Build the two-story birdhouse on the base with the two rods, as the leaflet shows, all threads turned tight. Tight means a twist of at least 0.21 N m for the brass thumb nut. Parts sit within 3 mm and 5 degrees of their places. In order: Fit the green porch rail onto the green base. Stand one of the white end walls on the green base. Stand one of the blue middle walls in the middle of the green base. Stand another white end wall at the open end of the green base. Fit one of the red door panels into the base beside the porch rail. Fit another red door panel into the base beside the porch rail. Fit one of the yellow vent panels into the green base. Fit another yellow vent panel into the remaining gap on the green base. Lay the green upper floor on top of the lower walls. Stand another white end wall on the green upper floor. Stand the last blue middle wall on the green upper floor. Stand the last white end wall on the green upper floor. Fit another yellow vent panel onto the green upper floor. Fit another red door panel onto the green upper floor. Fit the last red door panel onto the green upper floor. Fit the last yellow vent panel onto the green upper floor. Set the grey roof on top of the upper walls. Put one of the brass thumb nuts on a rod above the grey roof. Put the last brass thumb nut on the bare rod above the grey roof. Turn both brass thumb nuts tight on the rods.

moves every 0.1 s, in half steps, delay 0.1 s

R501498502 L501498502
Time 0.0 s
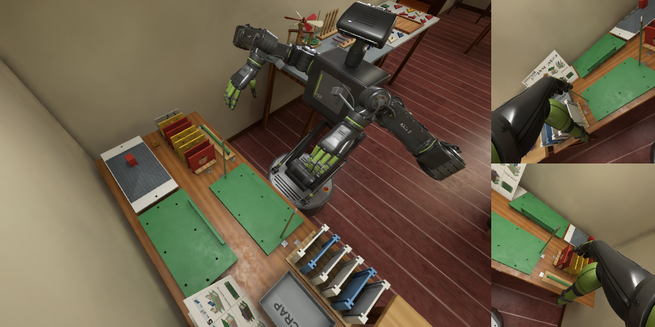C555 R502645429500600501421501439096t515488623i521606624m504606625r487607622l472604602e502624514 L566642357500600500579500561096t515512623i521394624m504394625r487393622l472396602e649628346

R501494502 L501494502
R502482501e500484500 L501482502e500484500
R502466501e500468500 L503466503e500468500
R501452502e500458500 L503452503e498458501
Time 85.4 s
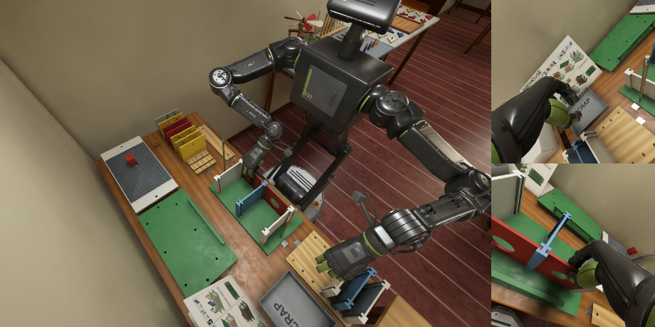C555 R514705380497600499424497435002t515537624i524554626m506554626r490543556l478542551e479636447 L562662282500600501590500543020t515471625i523435625m506436625r490460566l478461560e654624320

R501480504t500495500i500505500m500505500
R501466502t500493500i500507500m500508500r500499502l500498504
R501460502t500496500m500506500r500498506l500499503
R498460501500498500500t500499500r500499504l501498506
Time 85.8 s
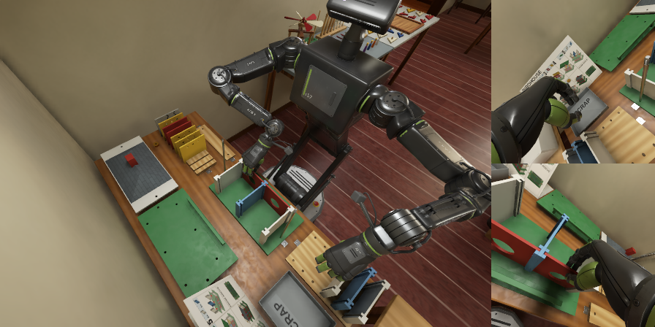C555 R514701381497600499424497435012t515532624i524559625m506560625r490542557l478541551e478634447 L562662282500600501590500543020t515471625i523435625m506436625r490460566l478461560e654624320

R484460496500492500500l501499503
R468462490500482500500r500500502l500500503e483460529
R442458482502466499500l500500502e477450554
R419452476502454499500r500500502e475442571
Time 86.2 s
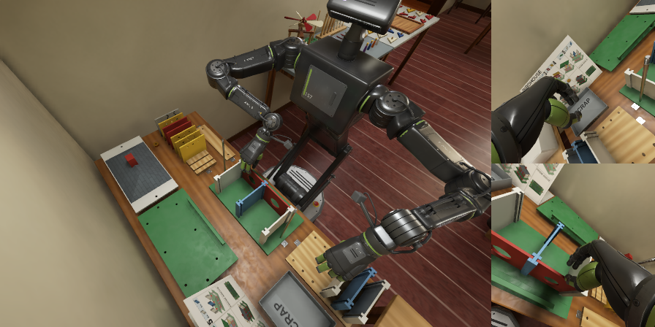C555 R511693379497600499428497430017t515531624i524562625m506563625r490541561l478540556e476628450 L562662282500600501590500543020t515471625i523435625m506436625r490460566l478461560e654624320

R408450474499450498500r500500502l500500502e480448574
R408456479499450498500r500500502l501500501e488458563 Le502494499
R408464487499454498500r500500502l501500501
R415480500501460498500
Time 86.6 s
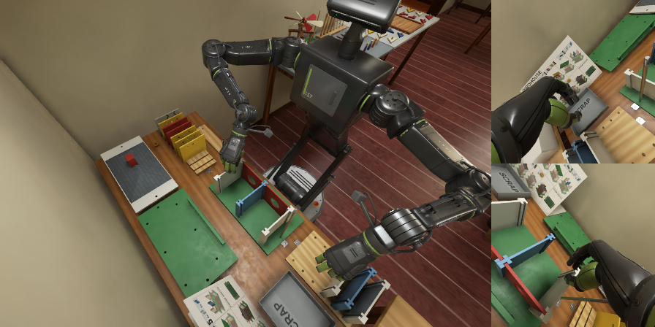C555 R492683373498600500457499410017t515531624i524563625m506563625r490541564l478540559e472616465 L562662282500600500590500543020t515471625i523435625m506436625r490460566l478461560e654623320

R417490514500466500500r500499501
R419504530500470500500r500499501
R425514545498472501500
R427518554498472501500
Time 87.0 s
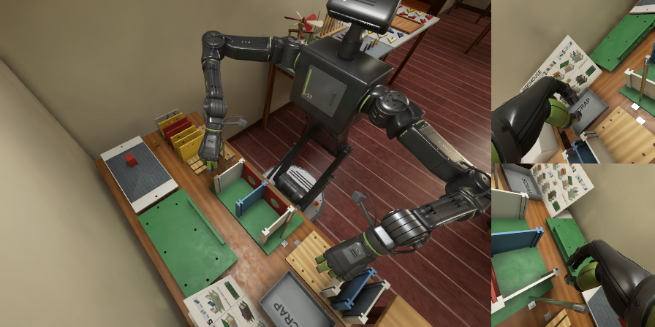C555 R474681376499600501482500402017t515531624i524563625m506563625r490540566l479539559e472614474 L562662282500600501590500543020t515471625i523435625m506436625r490460566l478461560e655623320

R433520561500470500500
R438522564501468502500
R444522569501464502500
R448522576500460500500
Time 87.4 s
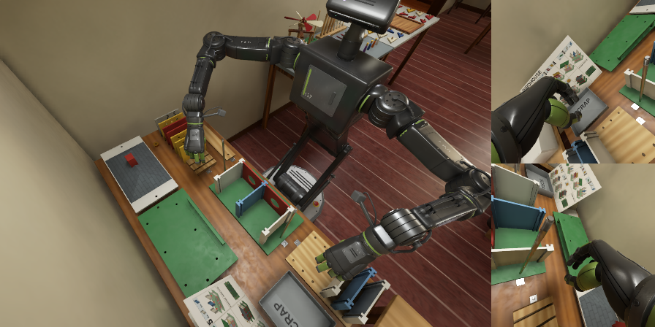C555 R459686388499600500504500400017t515531624i524563625m506563625r490540566l479539559e472620485 L562662282500600501590500543020t515471625i523435625m506436625r490460566l478461560e655623320

R450522584500456500500e507526527
R453522587500454500500e504520515 Le496504499
R455522588500452500500e501520502
R460524585499450498500
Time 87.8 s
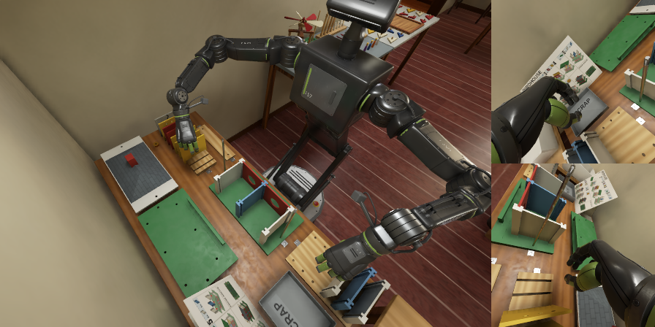C555 R449690403500600500530500405017t515531624i524563625m506563625r490540566l479539559e473626491 L562662282500600501590500543020t515471625i523435625m506436625r490460566l478461560e655623320

R467518573500458500500
R477518556500468500500
R486512535500480500500
R494508518502490499500
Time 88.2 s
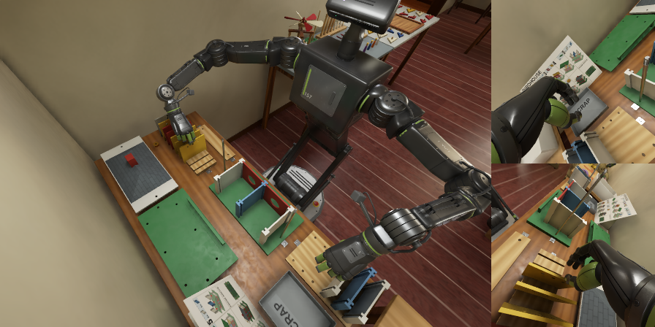C555 R441695419501600499559499419017t515531624i524563625m506563625r490540566l479539559e473631490 L562662283500600501590500543020t515471625i523435625m506436625r490460566l478461560e654624320

R498504507
R501502504
hold
hold
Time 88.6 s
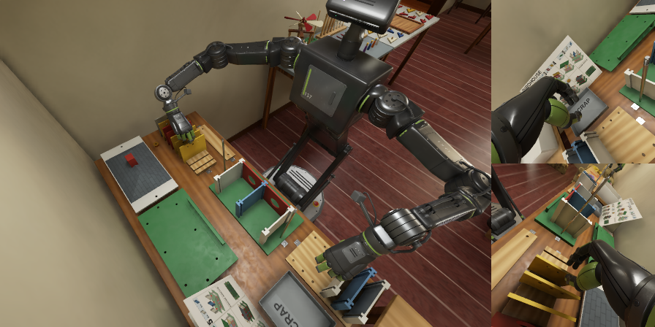C555 R439697423502600500565499424017t515531624i524563625m506563625r490540566l479539559e473631488 L562662282500600501590500543020t515471625i523435625m506436625r490460566l478461560e654624320

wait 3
R502498499
R502498499500498500500
hold
hold
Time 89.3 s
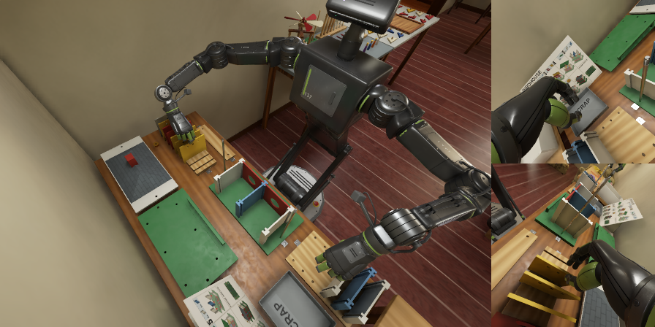C555 R439697423502600500565499424017t515531624i524563625m506563625r490540566l479539559e473631488 L562662282500600501590500543020t515471625i523435625m506436625r490460566l478461560e654624320

R502512501
R502528499
R502542499
R502544501498500501500
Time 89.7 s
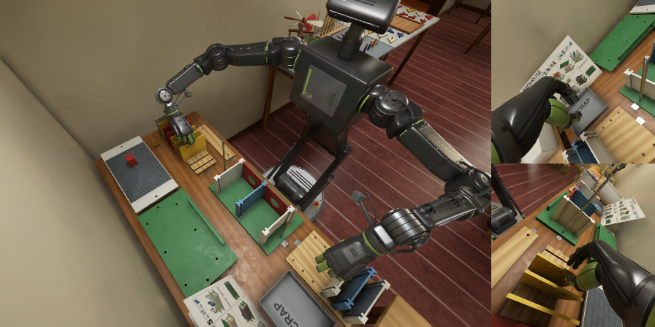C555 R440701423502600500565499424017t515531624i524563625m506563625r490540566l479539559e473633487 L562662283500600501590500543020t515471625i523435625m506436625r490460566l478461560e654624320

R502530501
R501514502
hold
hold
